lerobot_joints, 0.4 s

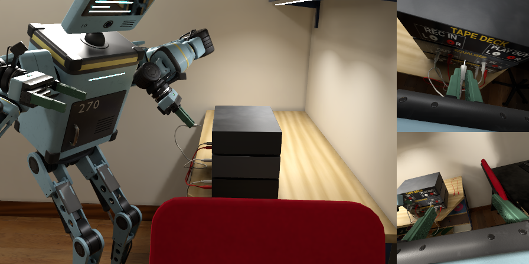R joints 40 54 35 132 -95 78 1, 453 -372 358, 82 47 -34, 50 -87 1, 110. L joints 136 8 -104 109 -108 100 129, 500 41 203, 56 33 -76, 51 -86 0, 10. Torso joints 392. Base. Camera 1164 -887 551, -53 78 -32, 83 56 -1
{"right_j1.pos": 39.6, "right_j2.pos": 53.7, "right_j3.pos": 35.0, "right_j4.pos": 131.5, "right_j5.pos": -94.8, "right_j6.pos": 77.6, "right_j7.pos": 0.7, "right_grip.pos": 100, "left_j1.pos": 135.9, "left_j2.pos": 8.3, "left_j3.pos": -104.0, "left_j4.pos": 108.5, "left_j5.pos": -108.3, "left_j6.pos": 99.6, "left_j7.pos": 128.5, "left_grip.pos": 9, "t1.pos": 391.8, "forward.pos": 0.0, "left.pos": 0.0, "turn_left.pos": 0.0}

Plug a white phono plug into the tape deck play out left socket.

{"right_j1.pos": 39.8, "right_j2.pos": 53.7, "right_j3.pos": 35.0, "right_j4.pos": 131.5, "right_j5.pos": -94.7, "right_j6.pos": 77.5, "right_j7.pos": 0.8, "right_grip.pos": 100, "left_j1.pos": 134.4, "left_j2.pos": -1.2, "left_j3.pos": -103.2, "left_j4.pos": 93.4, "left_j5.pos": -109.2, "left_j6.pos": 97.6, "left_j7.pos": 122.6, "left_grip.pos": 0, "t1.pos": 391.2, "forward.pos": 0.0, "left.pos": 0.1, "turn_left.pos": 0.0}
